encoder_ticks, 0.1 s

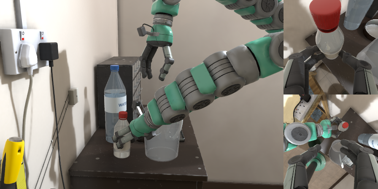R joints -12 21 3 0 5 34 68, 831 -70 311, 17 14 -97, 51 -86 -3, 50, tips 0 -34 145, 12 33 147, -12 33 147. L joints 0 25 -7 10 56 12 6, 920 -79 92, 47 -58 -67, -83 -55 -11, 38, tips 0 28 145, 12 -31 146, -12 -22 145. Camera 973 696 435, -13 -96 -23, -99 13 0
1913,2292,2078,2053,2100,2438,2823,50,0,-34,145,12,33,147,-12,33,147,2050,2327,1973,2164,2691,2189,2117,38,0,28,145,12,-31,146,-12,-22,145

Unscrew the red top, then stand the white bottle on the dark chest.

1891,2294,2091,2049,2087,2442,3097,50,0,-34,146,12,33,147,-12,33,147,2006,2350,1997,2132,2561,2201,2245,23,0,3,136,12,-3,137,-12,-9,141
